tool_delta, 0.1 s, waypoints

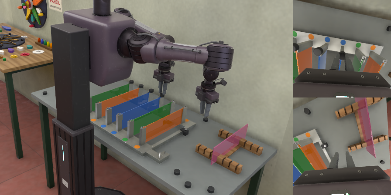R 315 710 1331, 0 100 0, 52 0 -85, 22. L 131 748 1630, 0 100 0, 78 0 -63, 16. Base. Camera 891, 2 44 90, 100 -6 0

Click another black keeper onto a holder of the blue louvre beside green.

R500500500501500500500 L500500513500500500500 B500500500
